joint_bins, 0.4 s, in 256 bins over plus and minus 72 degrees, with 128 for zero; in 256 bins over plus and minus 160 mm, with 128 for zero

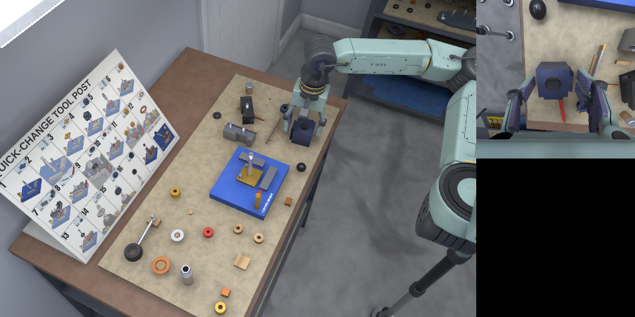R joints 86 104 -80 115 -73 93 -68, 612 -187 62, 1 0 -100, 99 16 1, 73. Torso joints 584. Base. Camera 421 551 906, 28 -53 -80, -87 -48 1

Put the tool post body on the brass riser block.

128 128 128 128 128 128 128 105 128 128 128 128
